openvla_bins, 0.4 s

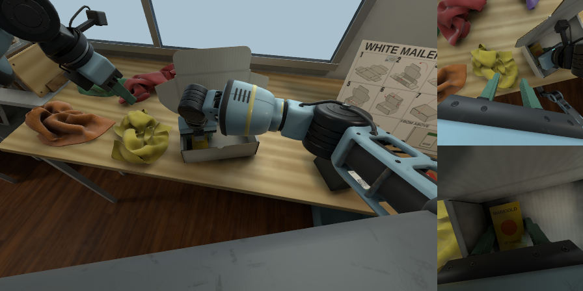R -68 -29 617, -5 35 93, 99 -12 9, 63. L -239 -127 431, 17 32 93, 82 48 -31, 44. Base. Camera 1282, 0 -58 -81

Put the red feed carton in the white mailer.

132 113 89 128 128 128 164 128 128 128 128 128 128 102 128 128 128
